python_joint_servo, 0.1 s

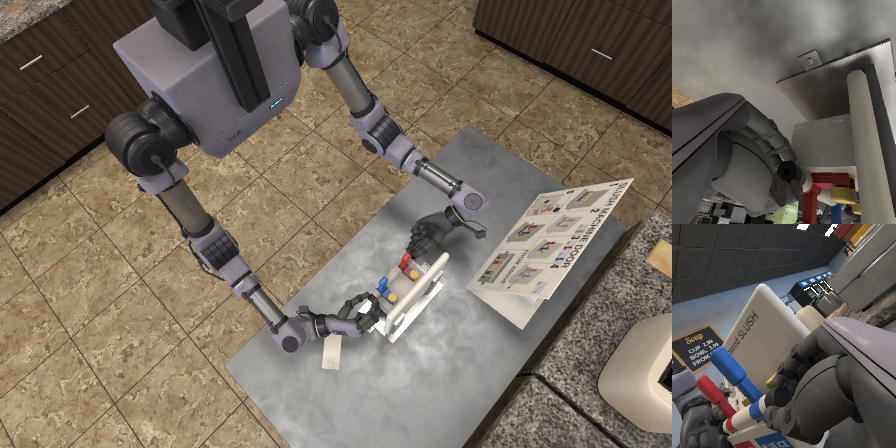R joints 9 6 60 118 -64 -41, 483 -58 963, 0 100 0, 96 0 28, 18, tips 15 27 124, 22 59 125, 5 60 125, -12 43 55, -28 40 50. L joints 26 8 63 62 -110 112, 481 132 960, 0 -100 -1, 50 -1 86, 17, tips 15 -29 124, 22 -61 125, 5 -62 125, -12 -43 56, -28 -40 50. Torso joints 619. Base. Camera 643 -246 2010, -34 25 -91, 71 70 -7
right.servo_j([0.165, 0.103, 1.053, 2.067, -1.113, -0.718])
right.gripper.move(0.018)
right.move_thumb(0.015, 0.027, 0.124)
right.move_index(0.022, 0.059, 0.125)
right.move_middle(0.005, 0.060, 0.125)
right.move_ring(-0.012, 0.043, 0.055)
right.move_little(-0.028, 0.040, 0.050)
left.servo_j([0.448, 0.132, 1.104, 1.084, -1.917, 1.961])
left.gripper.move(0.017)
left.move_thumb(0.015, -0.029, 0.124)
left.move_index(0.022, -0.061, 0.125)
left.move_middle(0.005, -0.062, 0.125)
left.move_ring(-0.012, -0.043, 0.056)
left.move_little(-0.028, -0.040, 0.050)
torso.move(0.619)
base.move(0.000, 0.000, 0.000)

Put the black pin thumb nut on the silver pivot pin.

right.servo_j([0.129, 0.097, 1.138, 1.988, -1.056, -0.572])
right.gripper.move(0.003)
right.move_thumb(0.016, 0.041, 0.120)
right.move_index(0.021, 0.051, 0.122)
right.move_middle(0.005, 0.053, 0.122)
right.move_ring(-0.012, 0.042, 0.056)
right.move_little(-0.027, 0.040, 0.051)
left.servo_j([0.403, 0.128, 1.184, 1.071, -1.876, 1.920])
left.gripper.move(0.002)
left.move_thumb(0.016, -0.039, 0.122)
left.move_index(0.021, -0.054, 0.123)
left.move_middle(0.005, -0.058, 0.124)
left.move_little(-0.027, -0.039, 0.051)
